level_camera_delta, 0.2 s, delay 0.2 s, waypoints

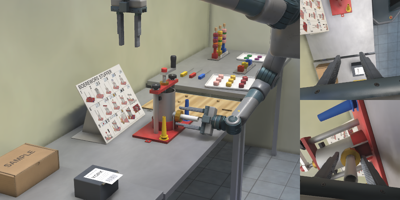R 138 811 2151, -89 0 45, -22 87 -45, 66. L -80 391 1824, 0 100 0, 89 0 -46, 57. Camera 884, 0 32 95, 100 0 0

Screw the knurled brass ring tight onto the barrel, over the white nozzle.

R500500500596500452500 L500500500499500500500
